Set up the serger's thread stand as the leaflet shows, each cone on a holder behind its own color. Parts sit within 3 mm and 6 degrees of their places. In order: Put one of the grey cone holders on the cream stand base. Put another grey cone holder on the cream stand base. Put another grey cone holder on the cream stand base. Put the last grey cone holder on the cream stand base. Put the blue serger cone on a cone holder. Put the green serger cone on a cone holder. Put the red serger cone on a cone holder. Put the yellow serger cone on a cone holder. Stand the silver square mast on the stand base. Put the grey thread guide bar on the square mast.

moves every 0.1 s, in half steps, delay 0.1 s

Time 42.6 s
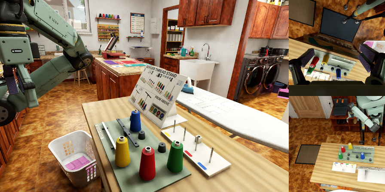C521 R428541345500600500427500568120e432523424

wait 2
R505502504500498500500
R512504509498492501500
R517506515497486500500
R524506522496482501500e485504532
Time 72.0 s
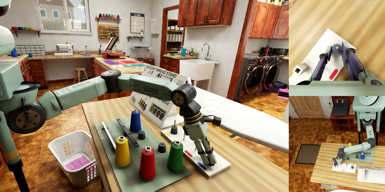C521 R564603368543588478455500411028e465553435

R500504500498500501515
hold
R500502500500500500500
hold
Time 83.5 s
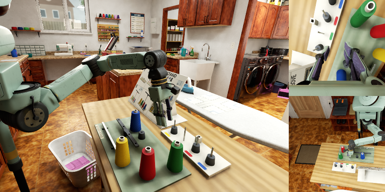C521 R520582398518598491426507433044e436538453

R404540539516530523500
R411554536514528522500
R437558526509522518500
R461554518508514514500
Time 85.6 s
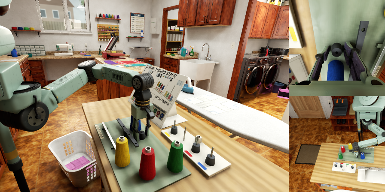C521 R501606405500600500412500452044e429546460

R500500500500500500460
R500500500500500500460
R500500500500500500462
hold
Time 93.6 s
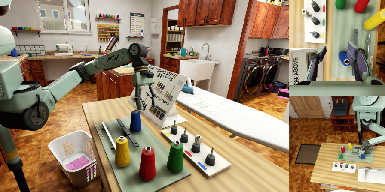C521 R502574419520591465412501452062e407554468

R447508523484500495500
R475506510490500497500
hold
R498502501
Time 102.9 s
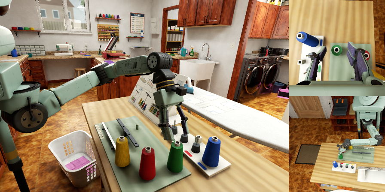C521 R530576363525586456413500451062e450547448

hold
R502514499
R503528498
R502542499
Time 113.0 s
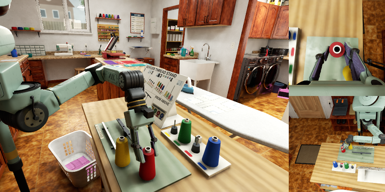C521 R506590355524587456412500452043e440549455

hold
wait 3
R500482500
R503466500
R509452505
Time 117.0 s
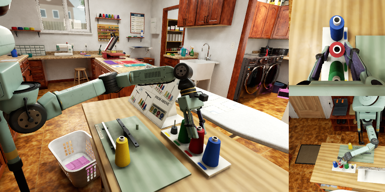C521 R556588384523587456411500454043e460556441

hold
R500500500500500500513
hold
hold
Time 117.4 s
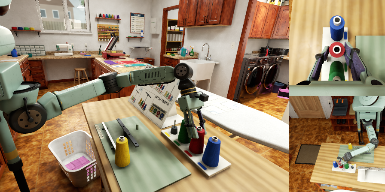C521 R557588384523587456411500454050e460556441

hold
hold
hold
R500480500
R497458500
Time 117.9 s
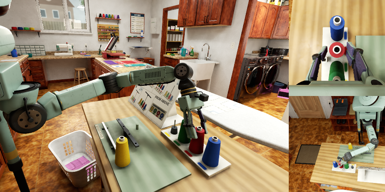C521 R557588384523587456411500454056e460556441

R490446497
R481448495500502500500
R461452492500504500500
R439458490500506500506
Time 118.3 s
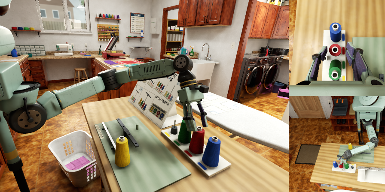C521 R554577383523587456411500455056e458550441

R414472484500506500500
R400486479501508502500
R390496476500508503500
R389500478498508501500
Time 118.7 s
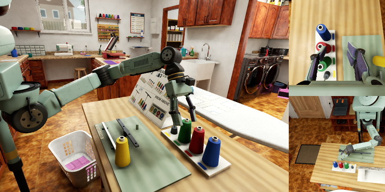C521 R536572379521587455409501459062e447549450

R390500479498508501500
R392500478500508503500
R392500478500508503500
R392500478498508501500
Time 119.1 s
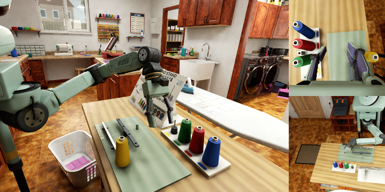C521 R513572375519587454407501463062e435549458

R389502478498508501500
R392504478500508503500
R407510481500508503500
R425514485498508501500
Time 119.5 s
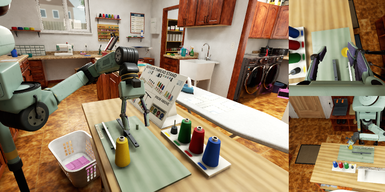C521 R494573371517587453406501467062e426550462

R455514492
R482510496
R496506498500502503500
hold
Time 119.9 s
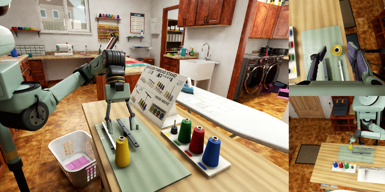C521 R483575368515587453405501470062e421553464

hold
R500514500
R502530499
R502542499
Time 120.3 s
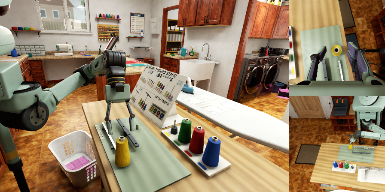C521 R483576368514587452404500471062e421553464

R500546500
R500546500
R500542500
R500530500
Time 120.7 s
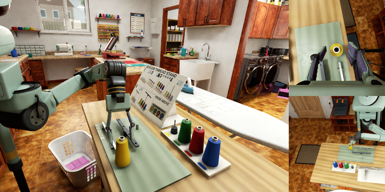C521 R484586368514587452404500471062e420558466

R500520500
hold
hold
hold
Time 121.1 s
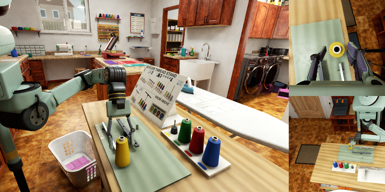C521 R483590368514587452404500471062e420560466

R500500500500500500460
R500500500500500500460
R500500500500500500460
R500500500500500500460
R500500500500500500460
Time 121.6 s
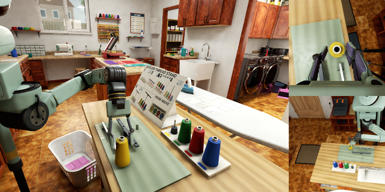C521 R483590368514587452404500471047e420560466

R500500500500500500460
R500500500500500500490
R500500500500500500490
R500500500500500500490
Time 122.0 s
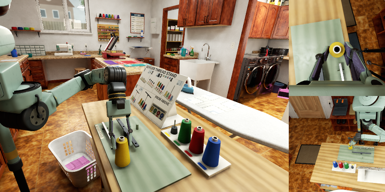C521 R483590368514587452404500471043e420560466

hold
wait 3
R500482500
R501466502
R510454510
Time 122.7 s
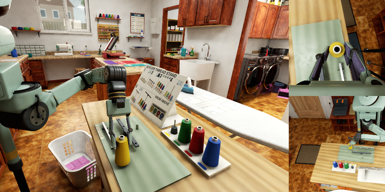C521 R484587368514587452404500471043e420558465

R524452522500498500500
R549448540500494500500
R570448557500492500500
R580454567500492500500
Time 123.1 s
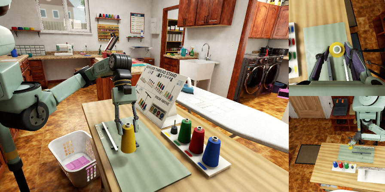C521 R490578374515587453405500468043e421555465

R585462570500492500500
R587468572502492499500
R591472574502492499500
R588480574502492499500
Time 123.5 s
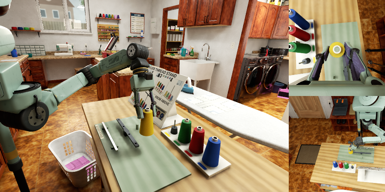C521 R510569391517587454407499463043e428552462

R591484574502492499500
R593488577502490499500
R591494574502490499500
R583502570500492497500
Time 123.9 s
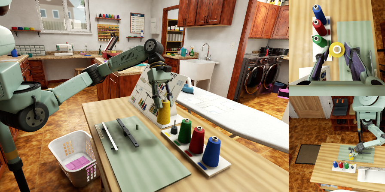C521 R526567405519587454409498459043e435551459

R575506563500492497500
R552508543502494499500
R526506520502496499500
R509504505
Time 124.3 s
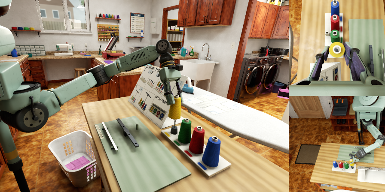C521 R539568416522587455411499455043e443550453

hold
hold
hold
R502508499
R502520499
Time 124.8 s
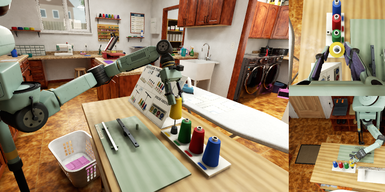C521 R540568416522587456411500454043e443550454

R503536500
R503548500
R500554500
R499554498
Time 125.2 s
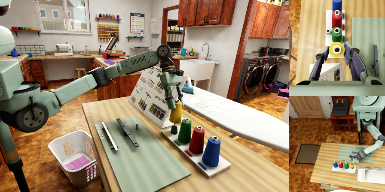C521 R540576416522587456411500454043e442555455

R500546500
R500538500
R500530500
R498522501
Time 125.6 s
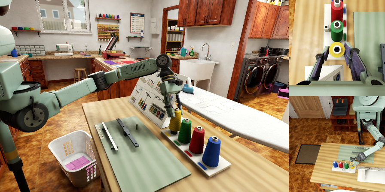C521 R540585416522587456411499454043e441560457

R500512500
R500506500
R500502500
hold
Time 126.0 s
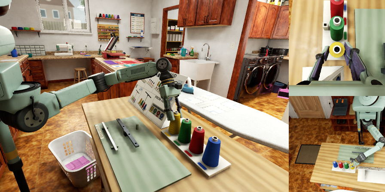C521 R540588416522587456411500454043e441561457

R500500500
hold
R500500500500500500513
hold
hold
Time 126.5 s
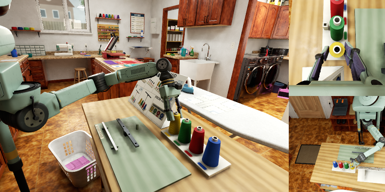C521 R540588416522587456411500454051e441561457

hold
hold
hold
R500480500
R499460498
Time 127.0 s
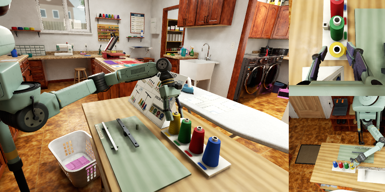C521 R540588416522587456411499454056e441561457

R492446496504500502500
R481446495508500504500
R464448490512500506500
R445456485516500508472
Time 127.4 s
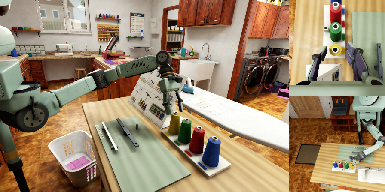C521 R537577415521589459411500454056e440553456

R423472479521500511500e462448507
R406488474524500514500e453448508
R399496472524500514500
R394498471525500513500
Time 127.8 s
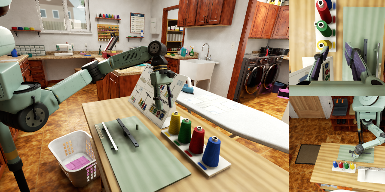C521 R521572410514595473411500454040e431543457

R394500471527500515500
R395502470524500514500
R395502470524502514500
R397500472524500514500
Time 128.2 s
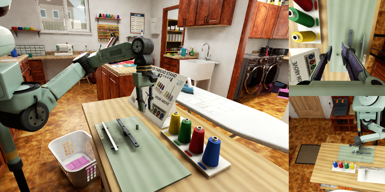C521 R500572404506599491411501453028e422534458

R399500472524500514500
R408504473522500516500
R426516479518500514500e503496498
R438532482516500511500e515514503
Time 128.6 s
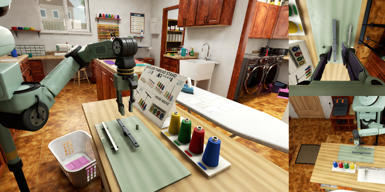C521 R480573398497600508411501454028e418527455

R451560485515500509500
R456582486515500509500
R467590490511500507500
R479586493505500504500
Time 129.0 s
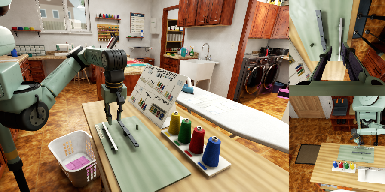C521 R471583396491598517411501454028e420529456

R490562497501500502500
R496538498
R499518498
R500506500
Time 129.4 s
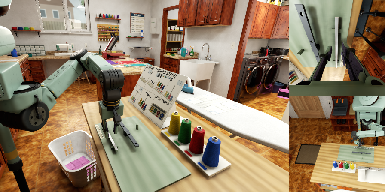C521 R468598395490597520411500454028e423532457

hold
hold
R501508502
R503516500
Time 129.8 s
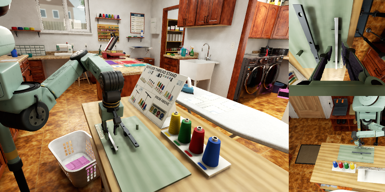C521 R468598395490597520411500454028e423533457

R503524500
R502528499
R500528500
R500522500
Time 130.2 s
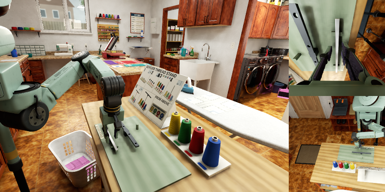C521 R468604395490597520411500454028e424535457

R500516500
R502510499
hold
R500502500
